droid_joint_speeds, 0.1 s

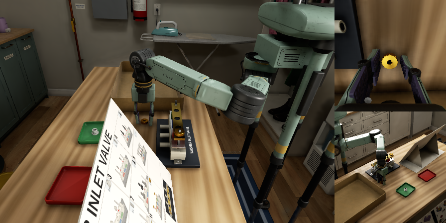R joints -67 99 80 104 79 98 51, 695 117 901, 0 0 -100, 100 0 0, 40. Torso joints 612. Base. Camera 638 844 1383, -4 -85 -52, -100 2 4

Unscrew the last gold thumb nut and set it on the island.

[0.01, 0.09, -0.09, -0.06, -0.10, 0.08, 0.01, 0.67, 0.000, 0.000, 0.000, 0.00]
